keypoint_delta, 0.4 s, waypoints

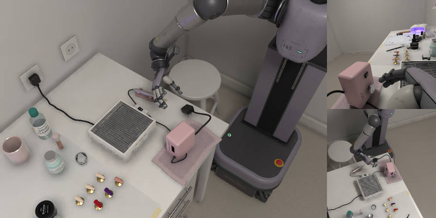R 25 901 720, 62 54 -56, -69 4 -73, 69, tips 13 0 104, 20 80 105, 5 81 105, -8 34 55. Camera 1029, 0 80 60, 100 1 0

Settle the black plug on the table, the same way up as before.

R524542539487521518509528532t500503500i500496500m500495500r499500500
